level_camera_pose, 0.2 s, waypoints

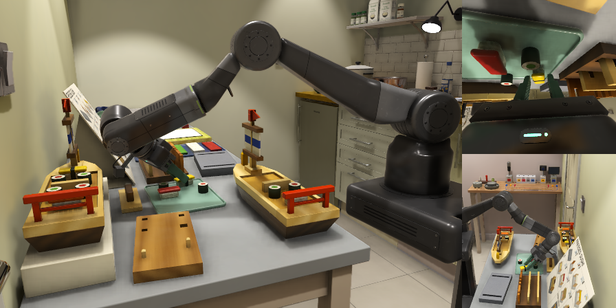R -148 302 957, 56 72 42, -60 0 80, 35. Base. Camera 337, -1 25 97, 100 3 0
R463576489556572542440500580035 B500500500

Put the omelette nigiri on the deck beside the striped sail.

R463578489555572542440500580035
